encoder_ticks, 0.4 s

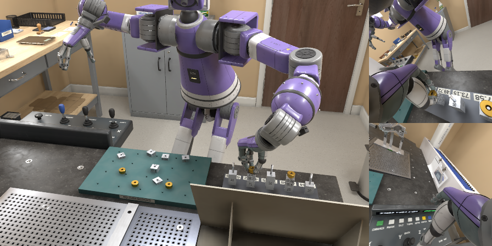R joints 117 97 -64 143 80 -90 62, 351 -332 272, 0 0 -100, 95 -30 0, 96, tips 15 -12 123, 21 106 124, 4 106 125, -13 107 122. L joints 111 67 -100 69 126 -97 -121, 424 403 92, 0 -1 -100, 52 85 -1, 12, tips 17 -33 124, 24 -60 126, 6 -59 125, -10 -42 57. Torso joints 445. Camera 1225 640 695, -76 -44 -48, -50 87 -1
3380,3150,1320,3675,2953,1020,2749,96,15,-12,123,21,106,124,4,106,125,-13,107,122,3312,2808,914,2838,3477,947,674,12,17,-33,124,24,-60,126,6,-59,125,-10,-42,57,445

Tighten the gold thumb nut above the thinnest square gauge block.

3379,3150,1319,3675,2953,1021,2749,96,15,-12,123,21,106,124,4,106,125,-13,107,122,3337,2767,876,2817,3445,890,563,0,17,-60,112,21,-42,119,5,-47,119,-11,-43,56,445
